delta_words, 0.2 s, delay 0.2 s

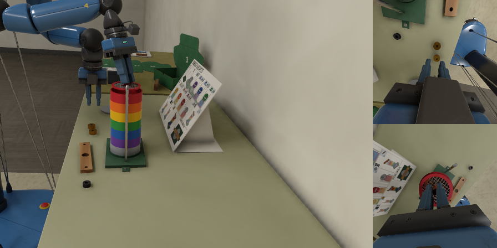R -158 253 925, 29 94 -19, -54 0 -84, 14. L -306 391 1078, 0 100 0, -98 0 -19, 22. Base. Camera 513, 4 38 92, 100 -9 0

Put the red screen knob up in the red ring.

R down 18 tipaway 0 close 14 L right 0 B500500500
